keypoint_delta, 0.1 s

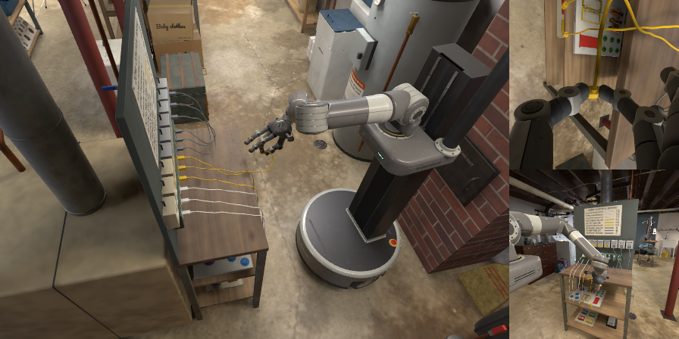R 91 1110 1031, -50 81 -30, -79 -57 -21, 8, tips 0 -18 175, 30 95 176, 0 14 177, -30 95 176. Base. Camera 1919, 3 77 63, 100 -3 0

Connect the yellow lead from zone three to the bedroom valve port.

R487463503506501500521512495t500520491i500500500m500469484r500500500 B500500500
